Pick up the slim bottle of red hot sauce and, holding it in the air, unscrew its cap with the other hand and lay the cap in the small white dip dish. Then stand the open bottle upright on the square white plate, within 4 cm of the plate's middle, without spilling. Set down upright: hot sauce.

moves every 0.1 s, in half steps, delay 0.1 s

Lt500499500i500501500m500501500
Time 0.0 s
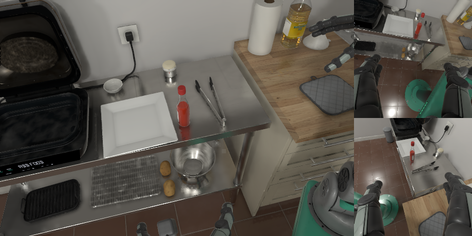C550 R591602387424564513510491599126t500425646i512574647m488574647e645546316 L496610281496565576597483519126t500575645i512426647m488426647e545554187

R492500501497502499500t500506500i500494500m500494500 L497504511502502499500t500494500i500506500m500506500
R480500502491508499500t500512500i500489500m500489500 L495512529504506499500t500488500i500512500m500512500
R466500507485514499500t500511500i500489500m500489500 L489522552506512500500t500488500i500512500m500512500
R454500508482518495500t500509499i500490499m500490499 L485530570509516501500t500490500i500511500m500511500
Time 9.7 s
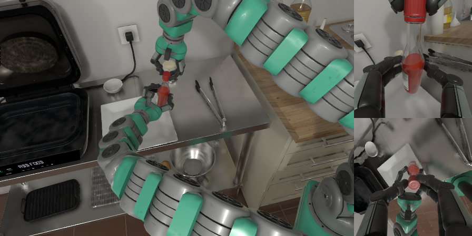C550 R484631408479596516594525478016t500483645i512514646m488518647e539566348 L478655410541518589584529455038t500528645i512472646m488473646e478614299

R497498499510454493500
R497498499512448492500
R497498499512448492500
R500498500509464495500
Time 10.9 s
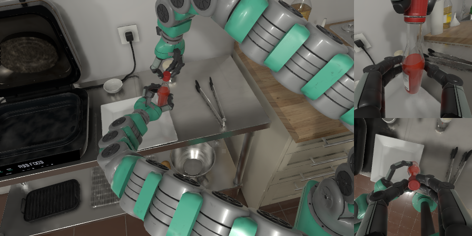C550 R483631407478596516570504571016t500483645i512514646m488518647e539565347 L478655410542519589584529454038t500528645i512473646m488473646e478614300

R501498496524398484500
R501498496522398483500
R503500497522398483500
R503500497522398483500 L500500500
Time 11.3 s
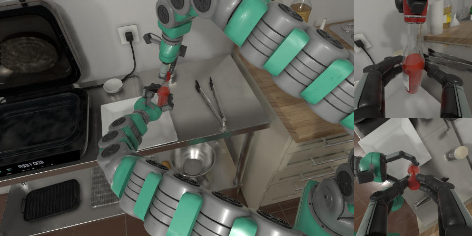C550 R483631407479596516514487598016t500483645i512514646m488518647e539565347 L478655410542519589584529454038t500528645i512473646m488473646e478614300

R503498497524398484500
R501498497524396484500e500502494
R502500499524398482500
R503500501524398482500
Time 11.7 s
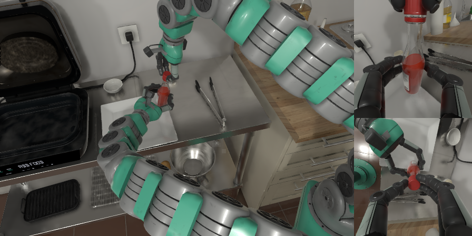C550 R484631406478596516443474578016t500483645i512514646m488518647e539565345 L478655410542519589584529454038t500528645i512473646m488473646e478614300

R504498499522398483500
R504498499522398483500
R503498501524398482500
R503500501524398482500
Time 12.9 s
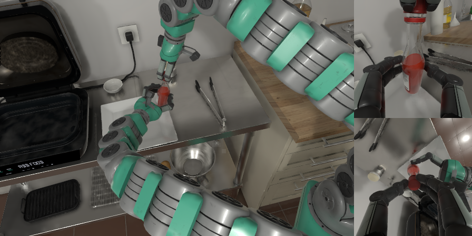C550 R485631407478596516477511403015t500483645i512514646m488518647e540563347 L478655410542519589584529454038t500528645i512473646m488473646e478614300

R498498501515434489500
R501494502510462493500
R504488499
R505478496
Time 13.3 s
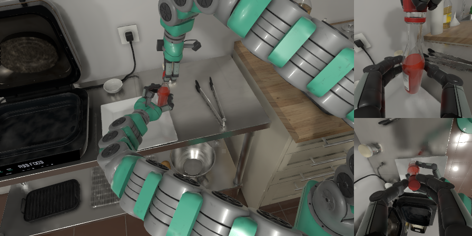C550 R485630408478596516518520404015t500483645i512514646m488518647e540562347 L478655410542519589584529454038t500528645i512473646m488473646e478614300

R507470496
R508462493
R510460493
R507472496
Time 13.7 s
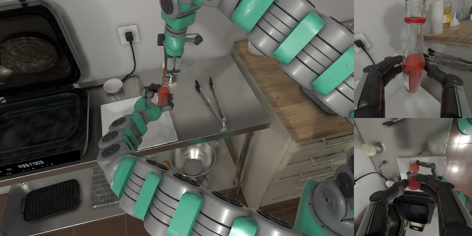C550 R487622406478596517518521404015t500483645i512514646m488518647e542558346 L478655410542519589584529454038t500528645i512473646m488473646e478614300

hold
R500500500
hold
R497502503 L497498499
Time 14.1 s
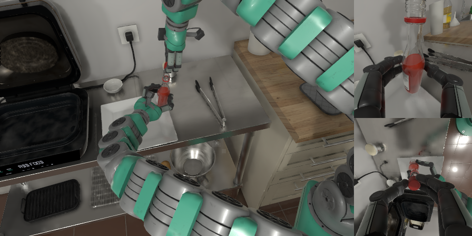C550 R487621406478596517518521404015t500483645i512514646m488518647e543557346 L478655410542519589584529454038t500528645i512473646m488473646e478614300

R478504517499508504500 L484498488499498496500
R458506532499516509500 L469498476496494495500
R446506540499518511500 L459498469494492494500
R443506539499518511500i500481492m500474488e497530570 L456496468493492492500
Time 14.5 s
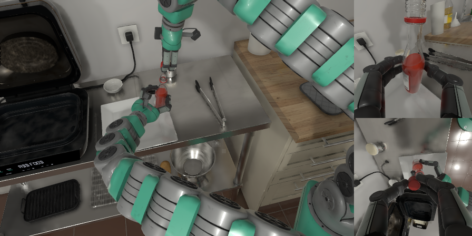C550 R480622411476595518509520402015t500483645i512514646m488518647e542560355 L473655406539520590586526456038t500528645i512473646m488473646e475613296

R444508541500520513500e499534576 L454498468495494491500
R443512544499520515500e494534573 L450498463495492491500
R439514545497520516500e482528562 L445498459493490490500
R435520546497520516500e470526552 L440496456492490488500
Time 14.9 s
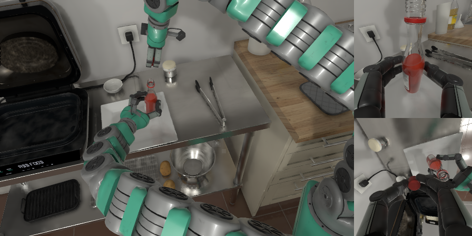C550 R468624420471593521493519402015t500483645i512514646m488518647e540567371 L463655399535521591590518461038t500528645i512473646m488473646e470611288

R430528550499524515500e459530543 L437496455492490488500
R425534554499526517500e451534537 L434494452494488487500
R420544553499526517500e448548540 L437494453494490487500
R421552555499526517500e448564546 L445496459494492489500
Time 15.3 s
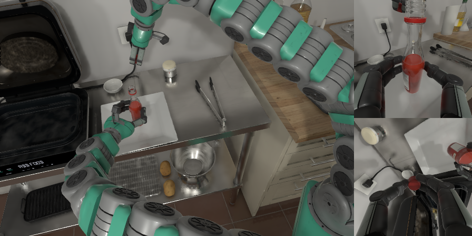C550 R455629430466591523476516404015t500483645i512514646m488518647e531576382 L451654390530522593594509467038t500528645i512473646m488473646e465610281

R420560553497524518500e448578548 L457498470496492493500
R424568552497524518500 L468498479496494495500
R427574549499522517500 L481498485497496497500
R431582547499522515500
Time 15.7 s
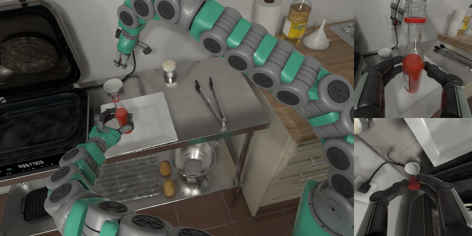C550 R439642441461588527458510410015t500483645i512514646m488518647e519594393 L442654384527524593596502472038t500528645i512473646m488473646e462610277

R434586542499520515500
R441584538498518513500 L500498500
R450576533500516513500
R456564527499512511500 Lt500470487m500522493
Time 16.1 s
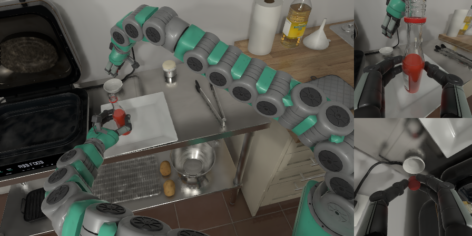C550 R427659450458586530445503416015t500483645i512514646m488518647e509613397 L442654384526524593596502472038t500528645i512473646m488473646e462609276

R467548521501510508500
R475536514500508506500
R485518511
R493510504
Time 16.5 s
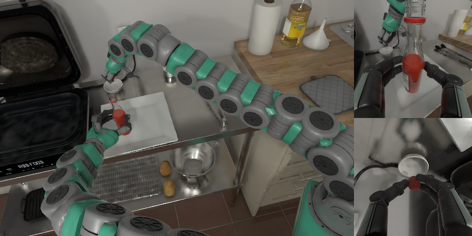C550 R421668454456584532440499420015t500483645i512514646m488518647e504623398 L442654384526524593596502472038t500528645i512473646m488473646e462609276

hold
hold
hold
hold
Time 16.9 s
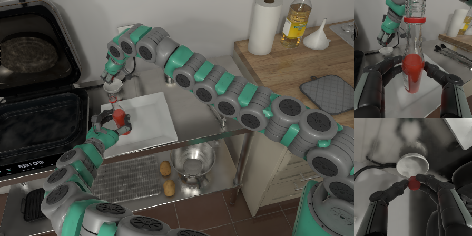C550 R420669454456583533440500420015t500483645i512514646m488518647e504623398 L442654384526524593596502472038t500528645i512473646m488473646e462609276

hold
R501502502
hold
hold
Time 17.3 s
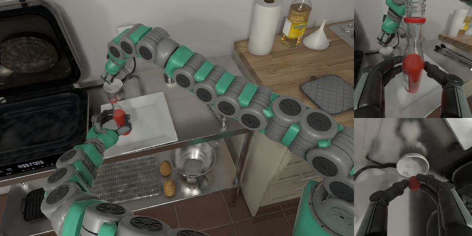C550 R420669455456583533440500420015t500483645i512514646m488518647e504623398 L442654384526524593596502472038t500528645i512473646m488473646e462609276

hold
R496512506499504503500
R491524511497508503500
R490538514495510504500e473518488
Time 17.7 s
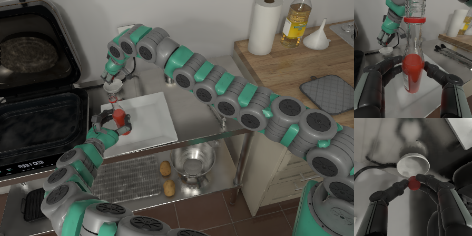C550 R420671455455583533438498421015t500483645i512514646m488518647e502626398 L442654384526524593596502472038t500528645i512473646m488473646e462609276

R491542511497508503500e477522488
R494538508499506503500e489510493
R495528504 L500500500
R496516499
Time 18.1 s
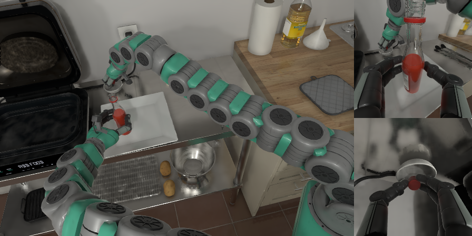C550 R419679458456583533435495424015t500483645i512514646m488518647e500628396 L442654384526524593596502472038t500528645i512473646m488473646e462609277

R500510500
R500504500
hold
hold
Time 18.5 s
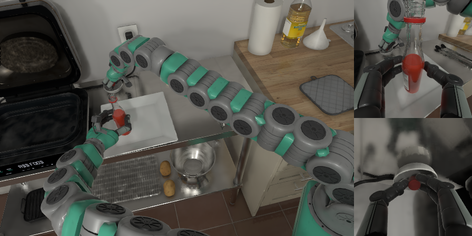C550 R418681457455583533435495424015t500483645i512514646m488518647e500626396 L442654384526524593596502472038t500528645i512473646m488473646e462609276

hold
hold
hold
R499502498
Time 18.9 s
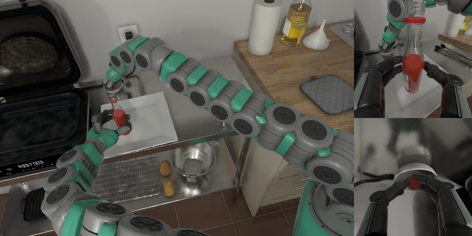C550 R418681457456583533435495424015t500483645i512514646m488518647e500626396 L442654384526524593596502472038t500528645i512473646m488473646e462609277

Ri500482492m500473487
hold
hold
Rt500515494i500490497m500486495
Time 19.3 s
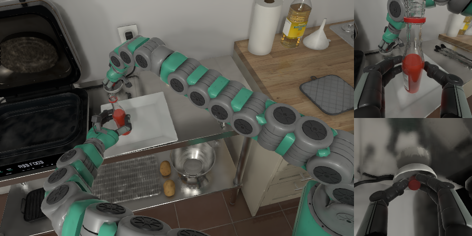C550 R418681457456583533435495424015t500483645i512514646m488518647e500626396 L442654384526524593596502472038t500528645i512473646m488473646e462609277

Rt500501500i500499500m500499500
Rt500499500i500501500m500501500
Rt500499500i500501500m500501500
Rt500499499i500502499m500501499
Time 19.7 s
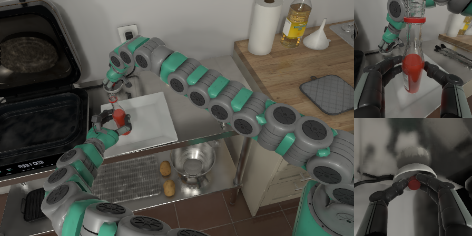C550 R418681457456583533435495424020t500481646i512515647m488521647e500626396 L442654384526524593596502472038t500528645i512473646m488473646e462609277

Rt500498499i500503499m500502499
Rt500496499i500504499m500503499
Rt500497500i500504500m500504500
Ri500504500m500501500
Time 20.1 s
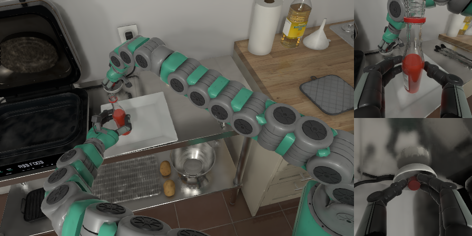C550 R418681457456583533435495424024t500479644i512517645m488523646e500626396 L442654384526524593596502472038t500528645i512473646m488473646e462609277

Ri500505501
R502494499t500497501 L502498508
R505482496i500505501 L509500520
R511462494t500497501i500505501 L517502539500496500500
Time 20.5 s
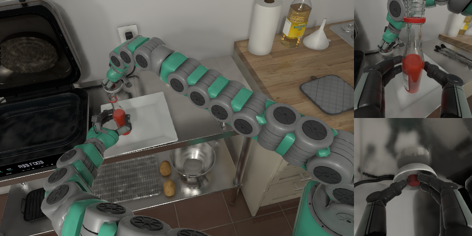C550 R419680457456583533435495424028t500477645i512521646m488524647e500624396 L443654386526524593596502472038t500528645i512473646m488473646e463610278

R517440493t500499500 L523502558
R528422495499498498500i500500501m500499500 L527510565500494500500
R547418502498496492500t500501500 L526524561500494500500
R561416508497494490500 L519536546500494500500
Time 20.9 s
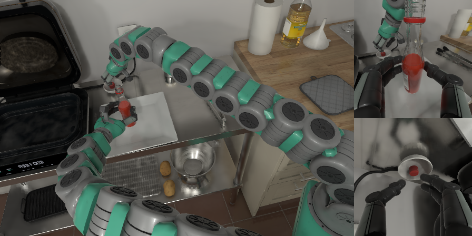C550 R423668456456583533435496424029t500476645i512523647m488523647e505610394 L447655396524524594597502475038t500527645i512473646m488473646e467612288

R567420512497494490500 L510544526
R561432512497494490500 L505542509
R552440513497494490500 L503530501
R539456511498496492500 L503520501
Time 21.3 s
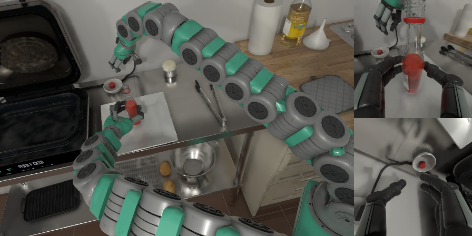C550 R436652458460586530438499421028t500477645i512522647m488523647e512600397 L449664401522524595597502477038t500527645i512473646m488473646e469618292

R530472507498498494500 L500514500
R516480505 L500508500
hold
hold
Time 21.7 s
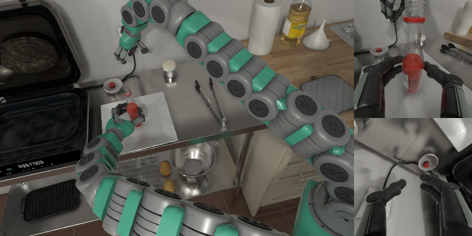C550 R441647459462588529440500420028t500477645i512522647m488523647e514599398 L449665402522524595597502477038t500527645i512472646m488473646e469619293

R500500500
hold
hold
hold
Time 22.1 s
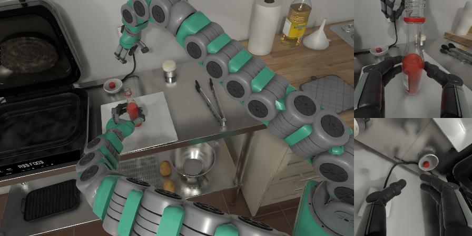C550 R441647459462588529440500420028t500477645i512522647m488523647e514599398 L449665402522524595597502477038t500527645i512472646m488473646e469619293

R501498502
hold
hold
hold
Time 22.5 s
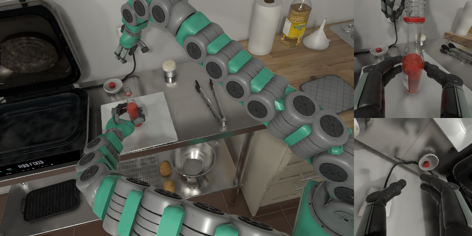C550 R441647459462588529440500420028t500477645i512522647m488523647e514599398 L449665402522524595597502477038t500527645i512472646m488473646e469619293

L499506498t500484495i500513497m500512497
Lt500501500i500501500m500501500
Li500499500m500499500
Lt500501500i500499500m500499500
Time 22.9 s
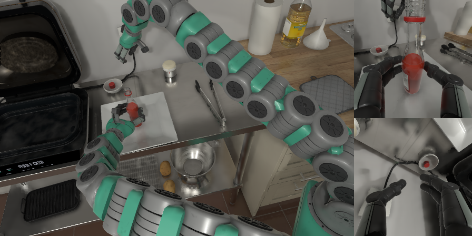C550 R441647459462588529440500420028t500477645i512522647m488523647e514599398 L449666401522524595597502477041t500530645i512471647m488471646e469619293

Lt500501500i500498500m500498500
Lt500502500i500498500m500498500
Lt500509500i500491500m500491500
Lt500514500i500487500m500487500
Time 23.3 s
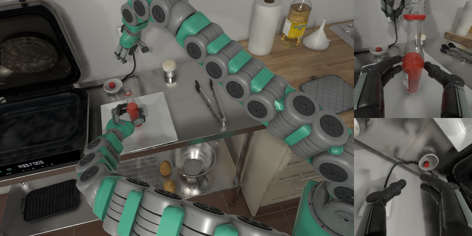C550 R441647459462588529440500420028t500477645i512522647m488523647e514599398 L449666401522524595597502477045t500531645i512469647m488469646e469619293

Lt500511500i500489500m500489500
Li500494500
hold
hold
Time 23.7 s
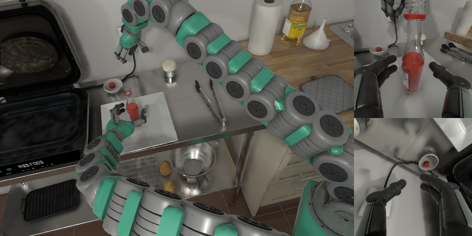C550 R441647459462588529440500420028t500477645i512522647m488523647e514599398 L449666401522524595597502477069t500543645i512457647m488458646e469619293

L499498496
L498494486
L493486473
L489480459
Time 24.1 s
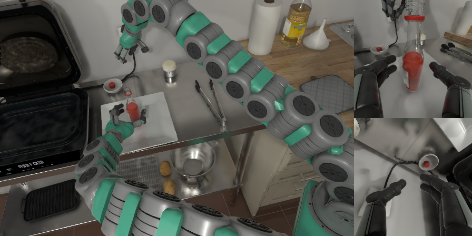C550 R441647459462588529440500420028t500477645i512522647m488523647e514599398 L448665398522524595597502477069t500544645i512457647m488457646e468617290

L487470445
L482466432
L483466428
L483466428
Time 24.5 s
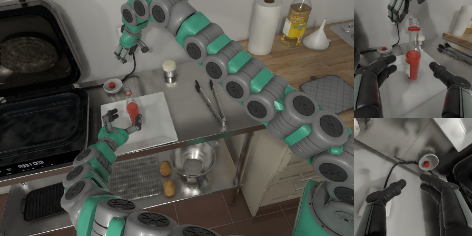C550 R441647459462588529440500420028t500477645i512522647m488523647e514599398 L445659386521524595597502478069t500544645i512457647m488457646e464611276

L484470436
L485476448
L489482459
L493488471
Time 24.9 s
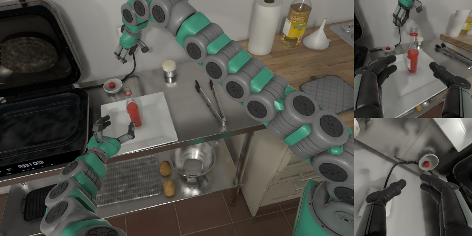C550 R441647459462588529440500420028t500477645i512522647m488523647e514599398 L443653374521524595597502477069t500544645i512457647m488457646e462606264

L495492483
hold
hold
hold
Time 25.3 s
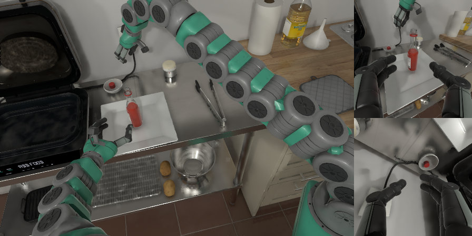C550 R441647459462588529440500420028t500477645i512522647m488523647e514599398 L442652372522524595597502477069t500544645i512457647m488457646e461606262

hold
hold
hold
hold
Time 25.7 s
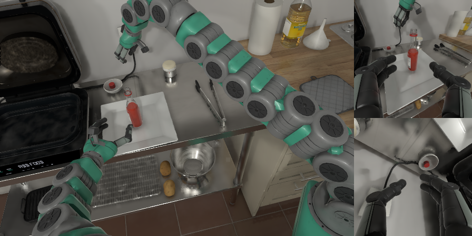C550 R441647459462588529440500420028t500477645i512522647m488523647e514599398 L442652372522524595597502477069t500544645i512457647m488457646e461606262

hold
hold
hold
hold
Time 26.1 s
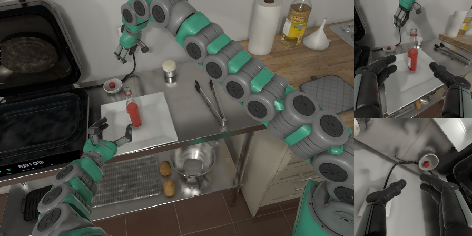C550 R441647459462588529440500420028t500477645i512522647m488523647e514599398 L442652372522524595597502477069t500544645i512457647m488457646e461606262

done
